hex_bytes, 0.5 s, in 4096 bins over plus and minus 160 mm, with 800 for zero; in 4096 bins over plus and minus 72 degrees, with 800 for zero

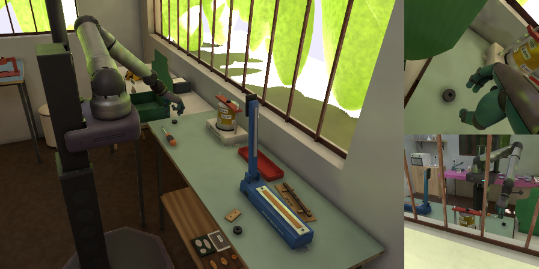R -125 729 1487, 0 100 0, 96 0 28, 40, tips 15 20 124, 24 74 125, 6 74 126, -10 40 67, -22 39 60. Base. Camera 803, 2 50 87, 100 -3 0

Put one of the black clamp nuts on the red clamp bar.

913869A0C7FF804802958800800800800800800800800800800800800800800800800800800
